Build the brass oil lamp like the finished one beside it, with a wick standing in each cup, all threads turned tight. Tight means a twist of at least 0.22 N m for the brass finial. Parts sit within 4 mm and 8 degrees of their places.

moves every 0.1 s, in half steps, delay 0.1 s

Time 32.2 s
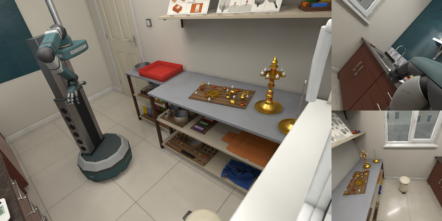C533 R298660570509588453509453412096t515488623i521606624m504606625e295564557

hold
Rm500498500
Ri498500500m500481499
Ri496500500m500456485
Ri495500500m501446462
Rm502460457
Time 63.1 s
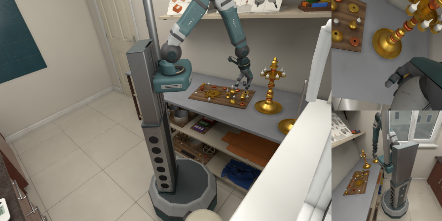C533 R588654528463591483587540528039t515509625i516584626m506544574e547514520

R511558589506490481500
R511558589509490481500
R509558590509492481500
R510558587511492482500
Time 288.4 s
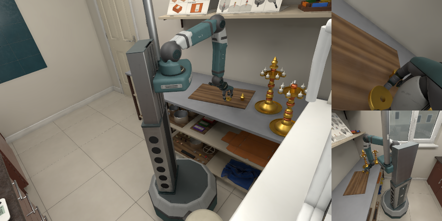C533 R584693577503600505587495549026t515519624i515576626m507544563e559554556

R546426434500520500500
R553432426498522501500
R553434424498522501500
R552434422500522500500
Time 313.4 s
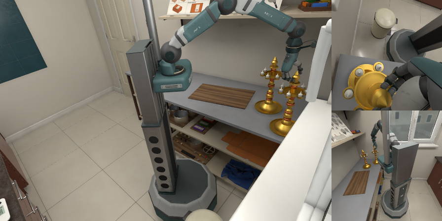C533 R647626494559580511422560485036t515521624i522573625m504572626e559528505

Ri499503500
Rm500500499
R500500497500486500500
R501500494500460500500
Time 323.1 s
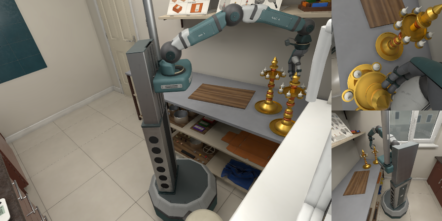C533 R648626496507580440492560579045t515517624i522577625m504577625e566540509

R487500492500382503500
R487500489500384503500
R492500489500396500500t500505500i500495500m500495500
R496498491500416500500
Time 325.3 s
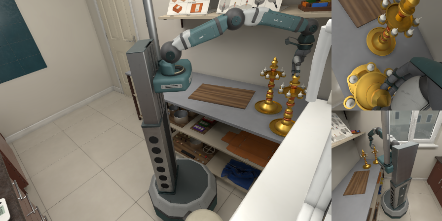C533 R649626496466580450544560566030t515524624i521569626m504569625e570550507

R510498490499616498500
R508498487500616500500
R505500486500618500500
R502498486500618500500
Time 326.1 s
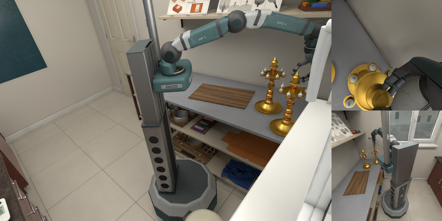C533 R650627494456580542557560445030t514524624i521569626m504569625e568546500

R487498492500618500500
R486498495500618500500
R486498498500618500500
R486498501500616500500
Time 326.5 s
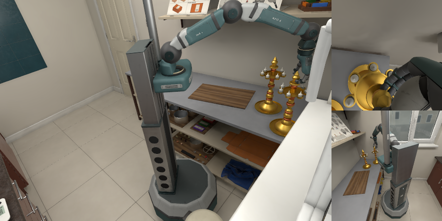C533 R649627493505580560494560420030t514524624i521569626m504569625e563535500

R486498505500616500500
R488498507501618502500
R490498510501618502500
R493498510500606500500
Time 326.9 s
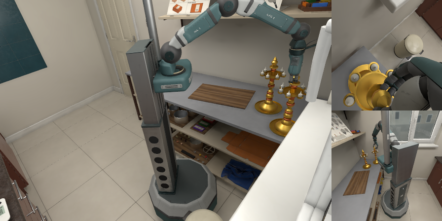C533 R648627494549580535435560453030t514524624i521569626m504569625e559529503

R496498511500586500500
R498498507500556500500t502506499i500495499m500498500
R500498503500524500500t499500500i500499500m500499500
R501498502500506500500t500498500i500502500m500502500
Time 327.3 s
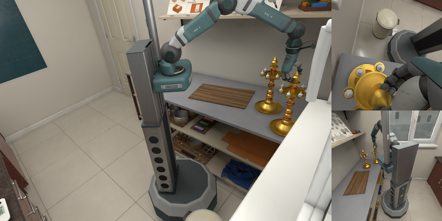C533 R647626494559580511422560485032t515523624i521570626m504570625e559528505

Rt500496500i500504500m500504500
Rt500493500i500507500m500506500
Rt500495500i500507499m500506499
Ri500503499m500503499
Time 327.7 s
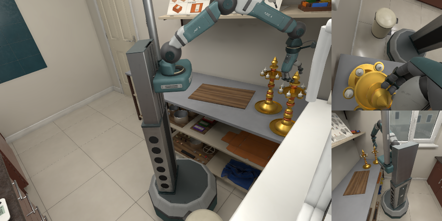C533 R648626494559580511422561485044t514517624i521577626m504576625e559528505

Rt501499500m500501500
R500500497500486500500i500499500
R500500493500460500500
R503500490500430500500
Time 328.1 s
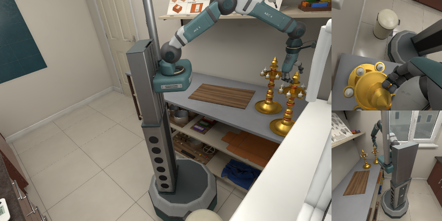C533 R648626494557580519424560475045t515517624i521577625m504577625e559528504

R507500490500404500500
R510500490500390500500
R512500493500382500500
R512500496500382500500
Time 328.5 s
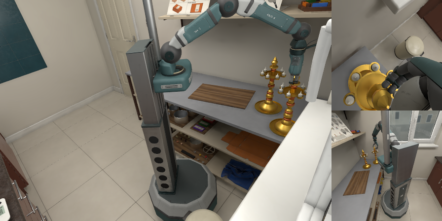C533 R648626493527580554464560429045t515517624i521577625m504577625e561532501

R513500498500382500500
R514500502500382500500
R514500505500382500500
R512500506500384500500
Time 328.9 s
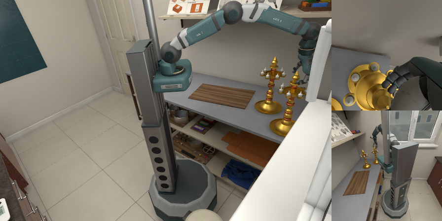C533 R649626494476580555531560427045t515517624i521577625m504577625e566541499

R510500510500382500500
R507500512500382500500
R505500514500384500500
R502500513500384500500
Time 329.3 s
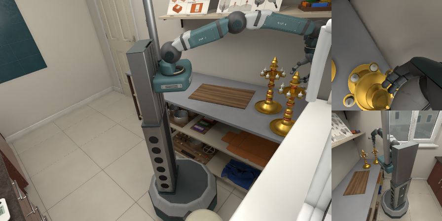C533 R650626495442580517576561477045t515517624i521577625m504577625e570552501

R498500514500382500500
R495500514500382500500
R492500513500382500500
R490500510500384500500
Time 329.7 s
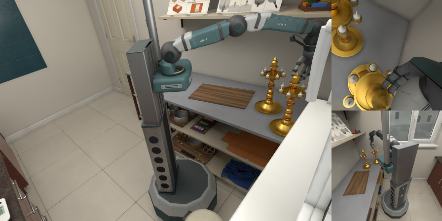C533 R649627495450580467566560544045t515517624i521577625m504577625e571553505

R489498508500384500500
R486498505500382500500
R487498502500382500500
R486500501500384500500
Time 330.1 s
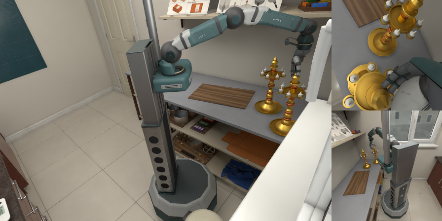C533 R648626496493580440509560579045t515517624i521577625m504577625e567543508

R485500496500382500500
R487498492500382500500
R490498490500384500500
R493500490500396500500t500505500i500496500m500495500
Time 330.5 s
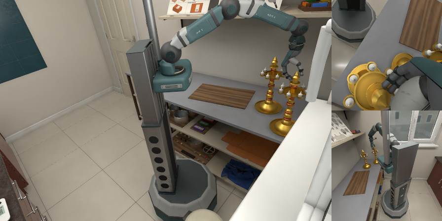C533 R648626495542580456445561558045t515517624i521577625m504577625e562533508

R494500492500416503500
R496500495501444502500i500496500m500495500
R499500498500474500500t500503500i500496500m500495500
Rt500503500i500496500m500495500
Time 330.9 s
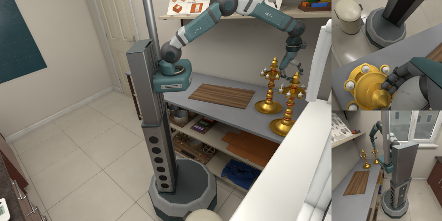C533 R647626495556580478426560529035t515521624i521572625m504571625e560530507

Rt500503500i500496500m500495500
Rt500499500i499500500m500499500
Rt500504499i499497499m500499499
Rt500510498i500494499m500497499
R503500500500514500500t501512497i500492498m500495498
R502500503500540500500t501511498
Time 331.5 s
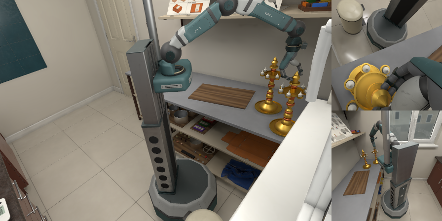C533 R647626495555580476427560532031t515524624i521571625m504570625e561530507

R505500506500570500500t501511498i499491498m500494498
R509500508500596500500
R512498509500612500500t502511498
R513500508500618500500
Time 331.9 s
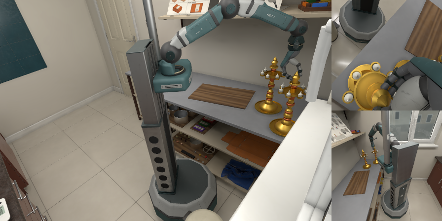C533 R648626495529580447461560570031t515525624i521570625m504570625e564536509

R514500505499618498500
R513500501499618498500
R513500498500618500500
R514500495500618500500
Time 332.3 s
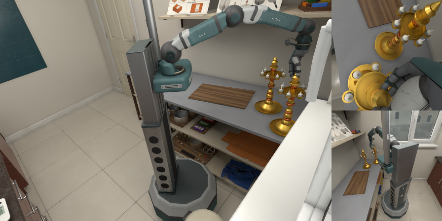C533 R649627496478580444529560574031t515524624i521570625m504569625e569547508

R511498492499618498500
R510498490499618498500
R506500488499618498500
R505500486499618498500
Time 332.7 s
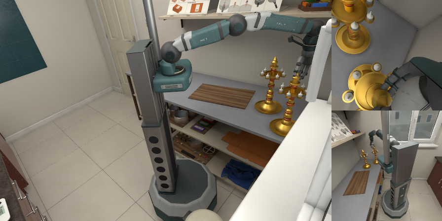C533 R649627495443580481576560525030t515524624i521570625m504569625e571554504

R502498486500618500500
R498498487500616500500
R495500486500616500500
R492498489500618500500
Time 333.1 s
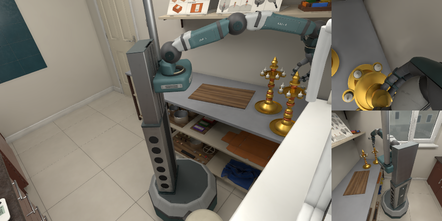C533 R650627494448580531568560458030t515524624i521570625m504569625e569549500

R490498490500618500500
R490498493500618500500
R486498495500618500500
R486498498500616500500
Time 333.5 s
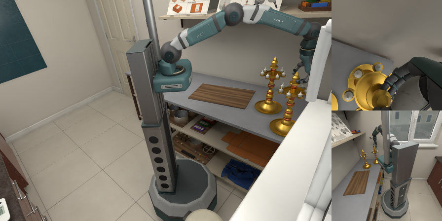C533 R649627493491580560511560421030t514524624i521570625m504569625e564538499

R487498502500616500500
R486500505500618500500
R489500508500618500500
R490498510500618500500
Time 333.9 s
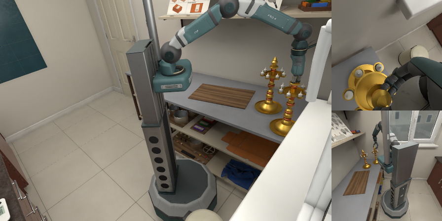C533 R648627493540580545447560440030t514524624i521570625m504569625e560530502

R493498510501606502500
R497500510501584502500
R498500507500556500500t501506499i500496499m500498499
R500498503500526500500t500499500i500500501m500500501
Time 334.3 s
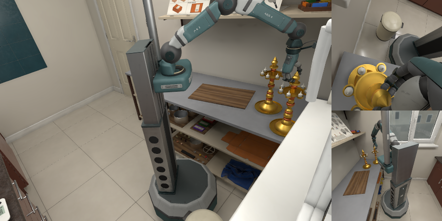C533 R647627494559580513422561483031t515524624i521570625m504569625e559528505

Rt500498500i500502500m500502500
Rt500496500i500504500m500504500
Rt500494500i500506499m500506499
Ri500505500m500506500
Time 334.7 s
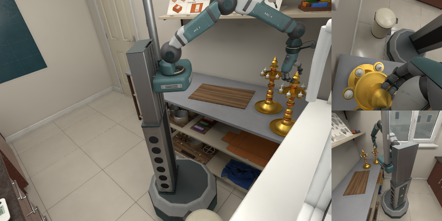C533 R647627494559580511422560485039t514520624i521575625m503574625e559528505

Rt501497500i500502500m500503500
hold
R500500497500486500500m501500500
R502500496500460500500
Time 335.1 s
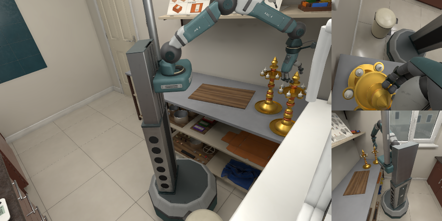C533 R647627494559580513422560482045t515517624i521577625m504577625e559528505

R504500492500430500500
R507500490500404500500
R510500490500388500500
R511500492500384500500
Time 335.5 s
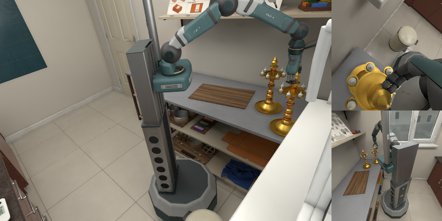C533 R648627493538580547449560438045t515517624i521577625m504577625e560531502

R512500496500382500500
R514500499500382500500
R513500501500384500500
R512500503500384500500
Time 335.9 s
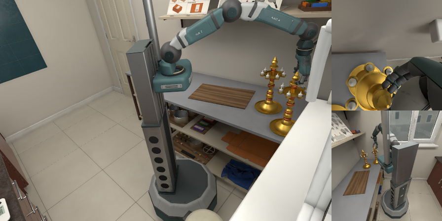C533 R649627494488580559514560422045t515517624i521577625m504577625e564539499

R512500506499382498500
R510500510499382498500
R507500512500382500500
R505500514500382500500
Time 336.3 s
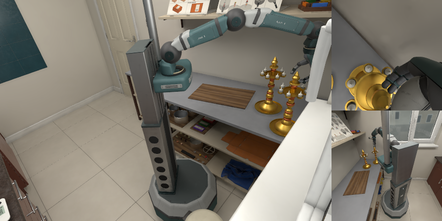C533 R650627494447580529570560461045t515517624i521577625m504577625e569549500

R502500513500384500500
R498500514500384500500
R495500514500382500500
R494498512500382500500
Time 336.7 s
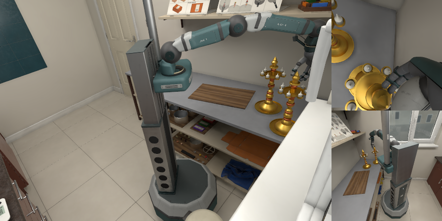C533 R649627495444580479575560528045t515517624i521577625m504577625e571554504

R490500510500382500500
R489500508500384500500
R488498507500384500500
R485500503500382500500
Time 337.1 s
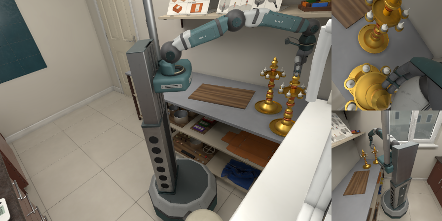C533 R649627496481580443527560575045t515517624i521577625m504577625e569546508

R484500499500382500500
R486498495500382500500
R488498494500384500500
R488500491500382503500
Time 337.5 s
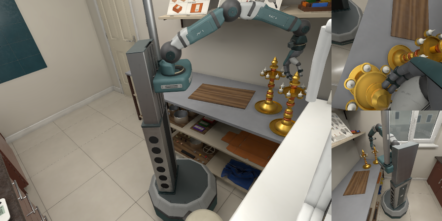C533 R648627495532580448459561568045t515517624i521577625m504577625e564535509

R491500492500394503500t500505500i500495500m500495500
R496500491500416500500
R498500494500444500500i500495500m500495500
R499500498500474500500t500504500i500495500m500495500
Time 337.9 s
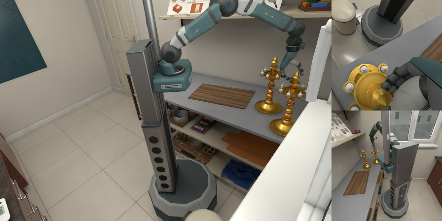C533 R647627495556580477426560531036t515521624i521572625m504572625e561530507

Ri500495500m500495500
Rt500504500i500501500m500495500
R502498499t500502499i500498499m500499499
Rt500507499i500494499m500498499
Rt500511497i500490498m500496498
R501498502500514500500t501520494i499485496m500492497
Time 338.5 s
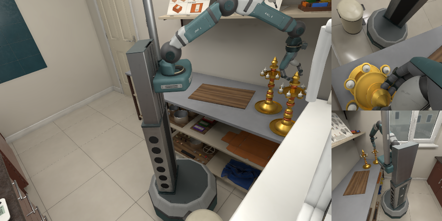C533 R647627495556580478426560529031t515524624i521571625m504570625e560530507

R502500503500538500500t503530489i499478493m500488496
R505500506500568500500t504530489i499477493m500488496
R507498510500594500500t504531489i499476493m500487496
R510498510500608500500
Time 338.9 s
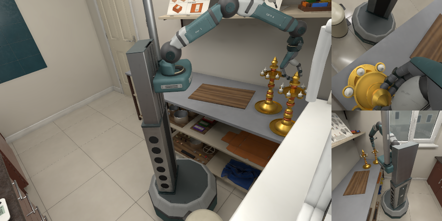C533 R648627495540580455446560559029t515526624i522570625m504569625e563534508

R510498507499614498500i498477492
R514498505499614498500
R514498502499614498500
R514498499499614498500
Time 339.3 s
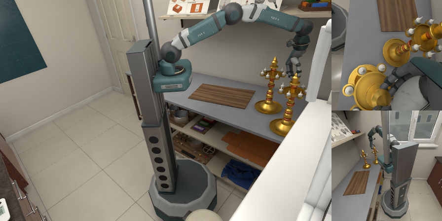C533 R648627496493580440508560579028t515525624i522569625m503568625e568544508

R514498495499616498500
R512498493499614498500t505532488m501489496
R511498492499614498500
R507498490499612498500
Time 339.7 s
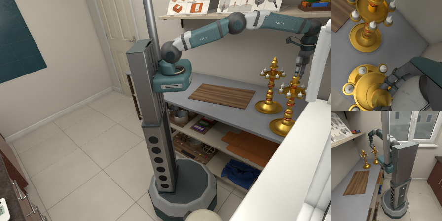C533 R649627495450580466565560546028t515525624i522569625m504568625e571553505

R506498488500608500500
R503498488500602500500
R502498489500596500500
R500498490500590500500
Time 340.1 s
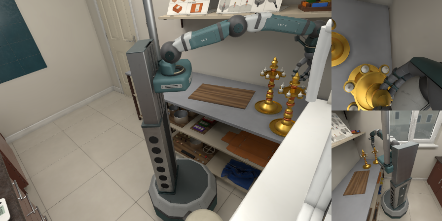C533 R650627495441580514577560481028t513525624i522568625m504568625e570553501

R497496490500586500500
R496496488500580500500t508533488
R496498491500576500500
R494498492500570500500
